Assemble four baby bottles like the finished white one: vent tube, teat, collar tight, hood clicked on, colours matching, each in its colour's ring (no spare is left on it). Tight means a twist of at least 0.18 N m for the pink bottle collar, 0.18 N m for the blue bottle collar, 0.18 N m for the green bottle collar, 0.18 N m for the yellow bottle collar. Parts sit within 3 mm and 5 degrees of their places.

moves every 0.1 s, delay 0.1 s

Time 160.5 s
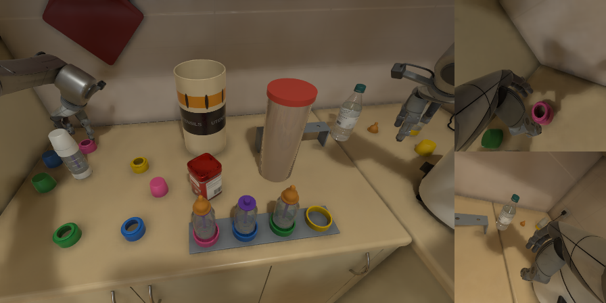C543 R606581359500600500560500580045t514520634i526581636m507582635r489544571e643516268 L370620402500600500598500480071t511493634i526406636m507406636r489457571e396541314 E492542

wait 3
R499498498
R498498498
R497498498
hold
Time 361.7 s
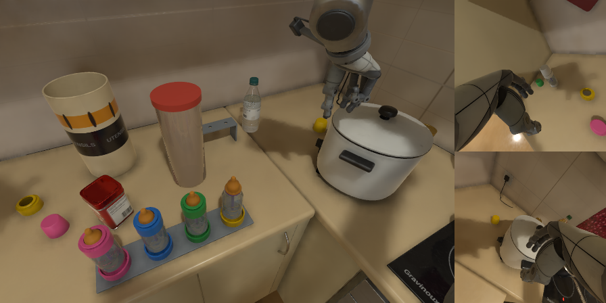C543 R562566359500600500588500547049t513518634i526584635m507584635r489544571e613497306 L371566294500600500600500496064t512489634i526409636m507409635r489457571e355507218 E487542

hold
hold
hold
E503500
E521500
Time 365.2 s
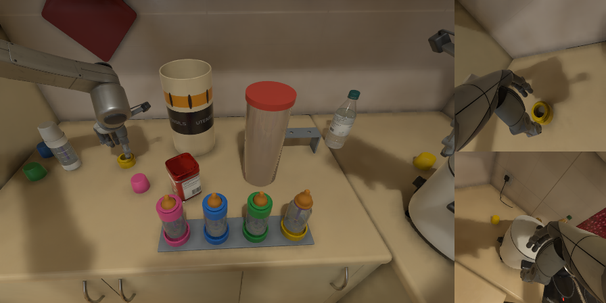C543 R607566325500600500599500510049t513518634i526584635m507584635r489544571e634496256 L412620384500600500577500436071t512492634i526405636m507405635r489457571e385517316 E510542

hold
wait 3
L501499499
hold
hold
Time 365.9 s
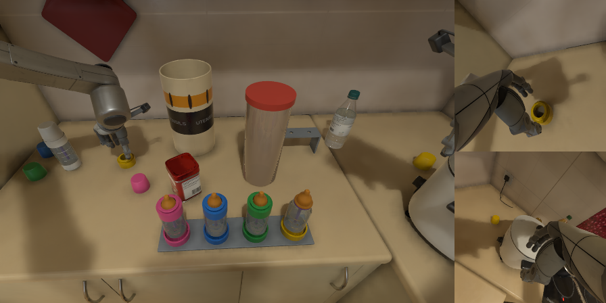C543 R607566325500600500599500510049t513518634i526584635m507584635r489544571e634496256 L412620384500600500577500436071t512492634i526405636m507405635r489457571e385518316 E510542

hold
L500505499
L500511500500500501500
L500515500
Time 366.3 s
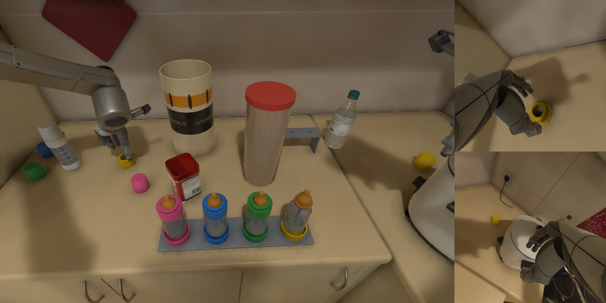C543 R607566325500600500599500510049t513518634i526584635m507584635r489544571e634497256 L412623385500600500577500436071t512492634i526405636m507405635r489457571e386519317 E510542

L501517500e509508510
L500516499
L500512499t500499500i500501500m500502500
L500508498t501496500i500504500m500505500
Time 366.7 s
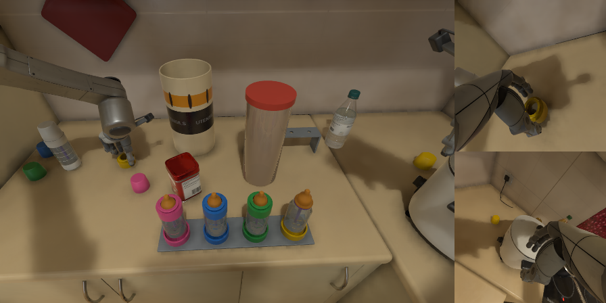C543 R607566325500600500599500510049t513518634i526584635m507584635r489544571e634496256 L412630385499600500577500436070t512492634i526405636m507406635r489457571e388522320 E510542

L500505498
L500502499t501496500i500504500m500505500
Lt501497500i500505500m500505500
L500499499t501496500m500505500
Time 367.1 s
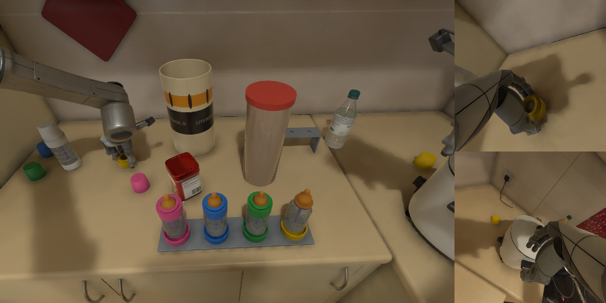C543 R607566325500600500599500510049t513518634i526584635m507584635r489544571e634496256 L412631385500600500577500436060t512488634i526411636m507412635r489457571e388523320 E510542

Lt501496500i500505500m500505500
Lt501496500i500505500m500505500
Lt501496500i500505500m500505500
Lt500501500i500506500m500499500
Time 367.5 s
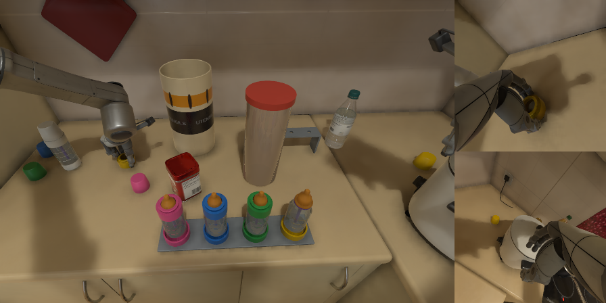C543 R607566325500600500599500510049t513518634i526584635m507584635r489544571e634496256 L412631385500600500577500436052t513485634i526417636m507416636r489457571e388523320 E510542

Li500506500m500499500
Lt500496499i500502499m500502499
Lt501486499i499504499m500507499r500500498
Lt502477497i499507499m500511498r500500497
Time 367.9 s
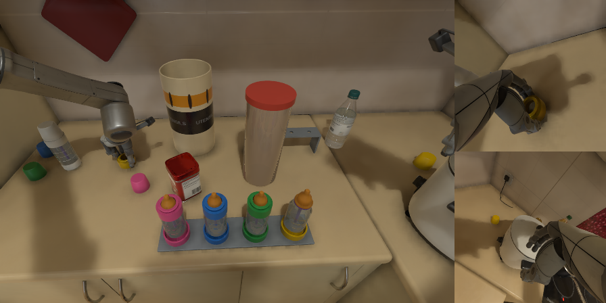C543 R607566325500600500599500510049t513518634i526584635m507584635r489544571e634496256 L412631385500600500577500436050t513485634i526419635m507417635r489457571e388523320 E510542

Lt502476496i499510498m500511497r500500497
L500498499t502477496i499512498m499512497r500500497
L500491499t502478496i498513498m499513497r500500497
L501481498t502477496i498512498r500500497
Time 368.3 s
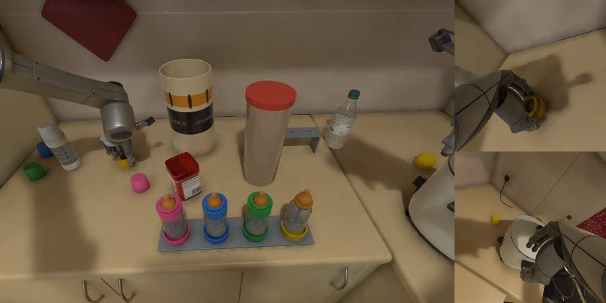C543 R607566325500600500599500510049t513518634i526584635m507584635r489544571e634496256 L412630385499600500577500436048t513483634i526419635m506418635r489457567e388522320 E510542

L506471494500502500500t502477496m500512497r500500497
L512464489500503500500t502477496r500499497
L520461483500504500500t502477496r500499497
L527462478500505500500t501477496e502478491
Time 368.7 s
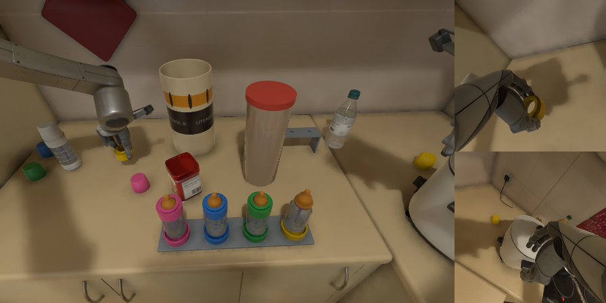C543 R607566325500600500599500510049t513518634i526584635m507584635r489544571e634496256 L417616381500600501574501433048t513483634i526419636m506418635r489456563e385514314 E510542

L532465474499505500500t501477496r500499498
L535468472499506500500t501477496
L536472471499506500500t501477496r500499499
L537474471499506500500t501477496r499498499
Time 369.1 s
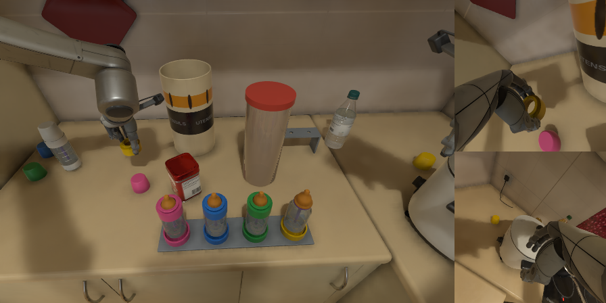C543 R607566325500600500599500510049t513518634i526584635m507584635r489544571e634497256 L432602369500600501568501427048t513483634i526419636m506418635r489455561e386506311 E510542

L539476470499507500500t501477496e517482502
L541478470499507500500t501477496
L542480470499506500500t501477496
L542482470499507500500t501477496
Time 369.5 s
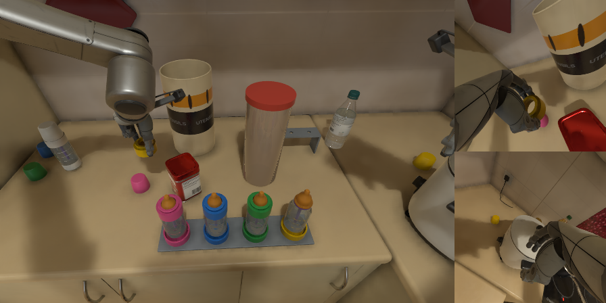C543 R607566325500600500600500510049t513518634i526584635m507584635r489544571e634496256 L449592357499600501561501421048t513483634i526419636m506418635r488453560e394498312 E510542

L543484471499507500500t501477496
L544485471499507500500t501477496e535484509
L545486472499507499500t501477496e538483508
L546488472499507499500t501477496
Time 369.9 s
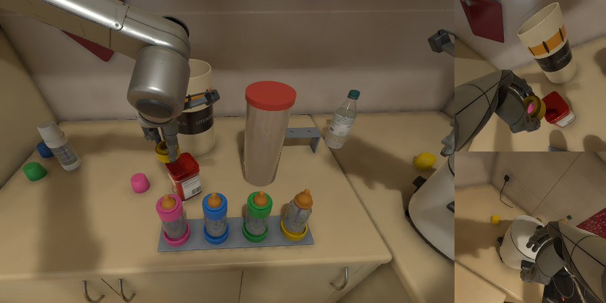C543 R607566325500600500600500510049t513518634i526584635m507584635r489544571e634496256 L468585345499600500552501415048t513483634i526419636m506418635r488453560e408491315 E510542

L547489474499508500500t501477496
L547491475499508500500t501477496
L548492476500508499500t501477496e546491505
L549494478500508499500t501477496e548492503
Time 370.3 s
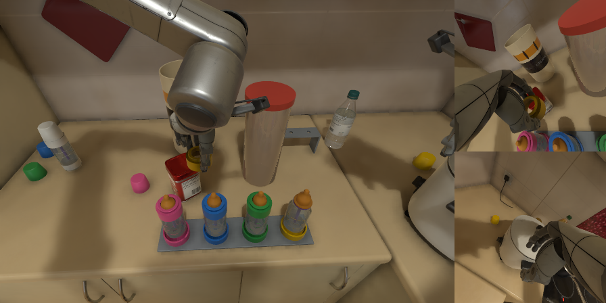C543 R607566325500600500600500510049t513518634i526584635m507584635r489544571e633496256 L489581334499600501542501409048t513483634i526419636m506418635r488453560e428486318 E510542

L550495480499507499500t500477496e548496503
L550496481499507499500t500477496e547499502
L550498484500507499500t500477496e546502501
L551500487500507499500t500477496e545504500
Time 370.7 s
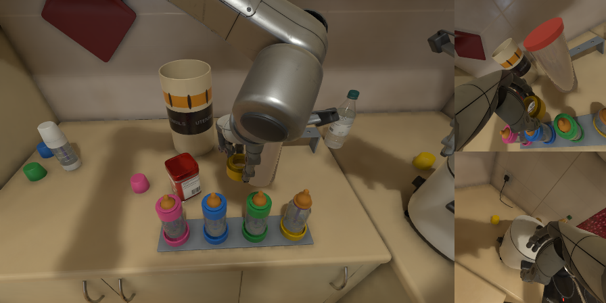C543 R607566325500600500599500510049t513518634i526584635m507584635r489544571e633496257 L511580327499600500532501405048t513483634i526419636m506418635r488453560e449484318 E510542

L551502489500507499500t500477496e544507499
L550503492500507499500t500477496e542509499
L545506495500506499500t500477496e536511499
L537508497500505498500t500477496e530513500
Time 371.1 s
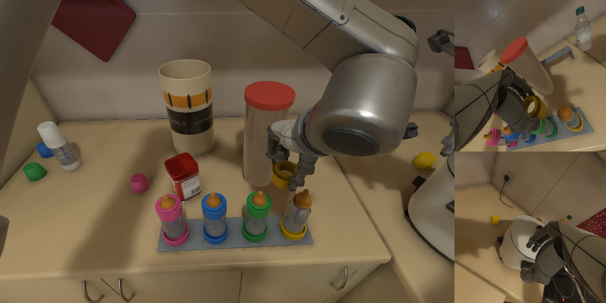C543 R606566325500600500600500510049t513518634i526584635m507584635r489544571e633496257 L533582323498600500522501403048t513483634i526419636m506418635r488453560e468487317 E510542

L525509499500504498500t500477496e521512502
L514509500500503499500t500477496
L505508500t500477496
L501506500t500477496
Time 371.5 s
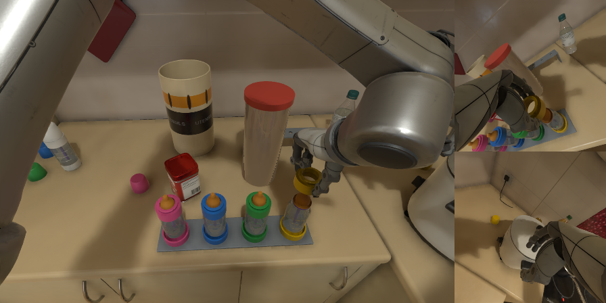C543 R606566325500600500599500510049t513518634i526584635m507584635r489544571e633496257 L541586323499600500518500402048t513483634i526419636m506418635r488453560e475491317 E510542

L499503499t500477496
L499501499500500499500t500477496
Lt500477496
Lt500477496
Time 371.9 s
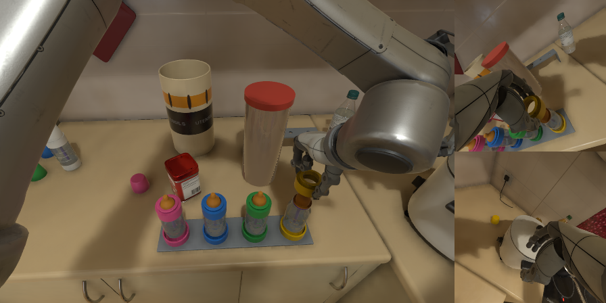C543 R606566325500600500599500510049t513518634i526584635m507584635r489544571e633496257 L541587323500600500518500402048t513483634i526419636m506418635r488453560e475491318 E510542

Lt500477495m501511497
Lt500477495
Lt499477496
Lt499477496
L498499499t499477496
L497499499t499477496
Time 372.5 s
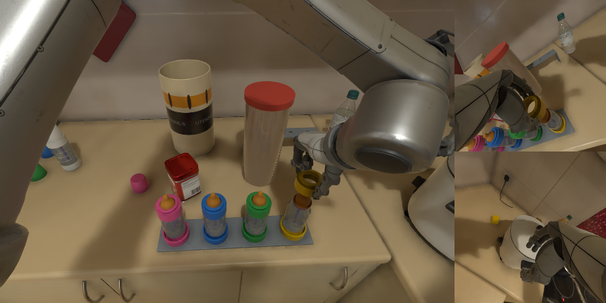C543 R606566325500600500599500510049t513518634i526584635m507584635r489544571e633496257 L541587323500600500518500402048t513483634i526420636m507418635r488453560e475491318 E510542

Lt499477496
Lt499477496
Lt499477496
Lt500477496
L499503499t501467492i498516496m499516495
L499510498t501465491i498518496m499517495
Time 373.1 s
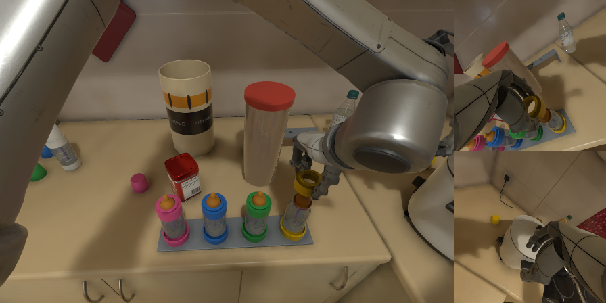C543 R606566325500600500599500510049t513518634i526584635m507584635r489544571e633496257 L541587323500600500518500402048t513483634i526420636m507418635r488453560e475492318 E510542

L499517498t501464490m500517494
L499521498t501464490i497517496
L499521498t501465490
L499519499t501465491
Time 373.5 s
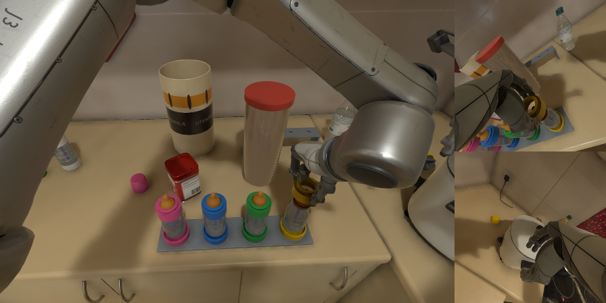C543 R606566325500600500599500510049t513518634i526584635m507584635r489544571e633496257 L541595323500600500518500402047t513483634i527420635m507419635r488453560e479497320 E510542

L498515499t501465491
L498510499t501465491
L499507499500501500500t501464490
L499506499500504500500t501464490
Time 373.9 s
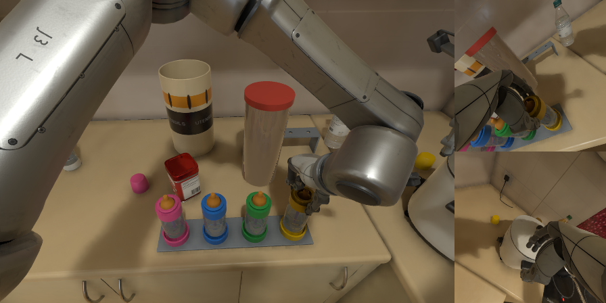C543 R606566325500600500599500510049t513518634i526584635m507584635r489544571e633496257 L541602323500600500518500402047t513483634i526420635m507419635r488453560e481500321 E510542

L499505499500508500500t501464490
L499506499500512500500t501464490
L499507499500519500500t501464490
L499507499500527500500t501464490e484499506
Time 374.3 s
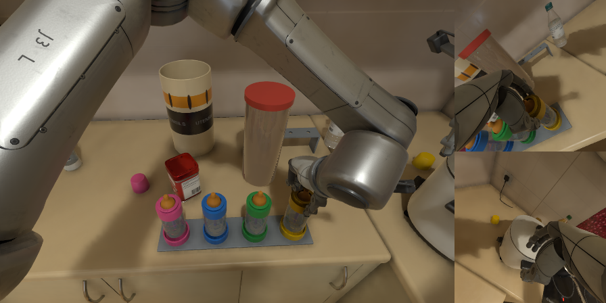C542 R606566325500600500599500510049t513518634i526584635m507584635r489544571e633497257 L542603323500600500503500400047t513483634i526420635m507419634r488453560e478500323 E510542

L498507499500535500500t503464491m499516496e475499509
L498507499499542500500t503464491e466502513
L498507499499546500500t503464491e461505515
L498507499499547500500t503464491e461507514
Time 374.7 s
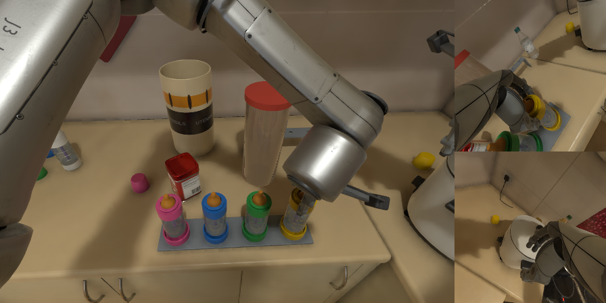C542 R607566325500600500599500510049t513518634i526584635m507584635r489544571e633497257 L542603323499600500450500413047t513483634i526421635m506419634r488453560e464498327 E510542

L498507499500544499500t503464491e467507511
L498507499499538499500t503464491e477505507
L498507499499531500500t503464491e486504504
L498507499499523500500t503464491e492505504
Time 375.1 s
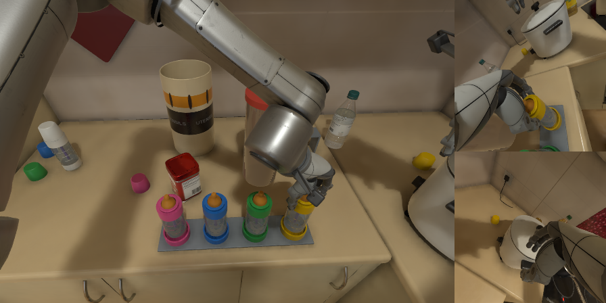C542 R607566325500600500599500510049t513518634i526584635m507584635r489544571e634497257 L542603323499600500409500459047t513483634i526421635m506419634r488453560e454497328 E510542

L498506500499514499500t503464491e496506504
Lt503464491e499506504
Lt503464491
Lt503464491
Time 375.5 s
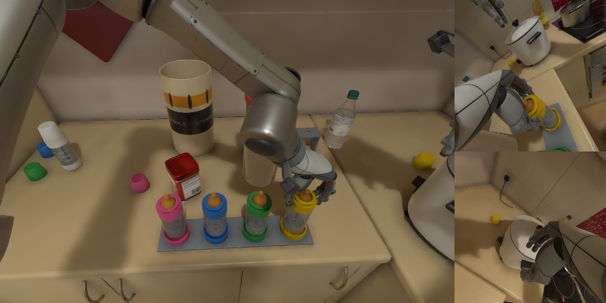C542 R607566325500600500599500510049t513518634i526584635m507584635r489544571e634497257 L542603323500600500403500475047t513483634i526421635m506419634r488453560e453497328 E510542

Lt503464491
L498505500t501481497i499509498m500508498
L498501500t500499500i500501500m500501500
L498499500t500501500i500499500m500499500
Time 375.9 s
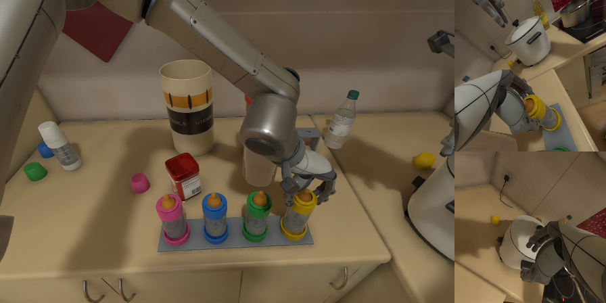C542 R607566325500600500599500510049t513518634i526584635m507584635r489544571e633497257 L542603323500600500403500475048t513484634i526420635m506419634r488453560e452497328 E510542

hold
L498500498500494500500t500499500i500499500m500499500e501503501
L497499498500482501500t500500499i500499500m500499500e504503501
L498499499500470501500t499504500i500495500m500495500
